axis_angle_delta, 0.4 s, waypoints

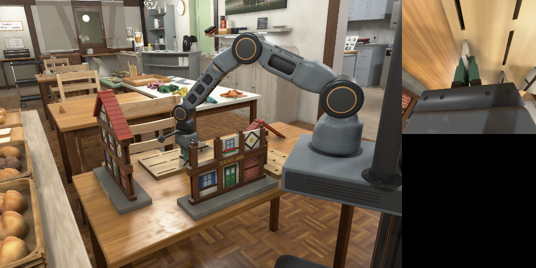R 590 36 56, 0 0 -100, 87 -49 0, 6. Base. Camera 25 930 521, 46 -82 -33, -88 -47 -4

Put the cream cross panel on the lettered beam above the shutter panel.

position: -0.1 0.1 1.4; gripper: 0.0
base: 0.0 0.0 0.0
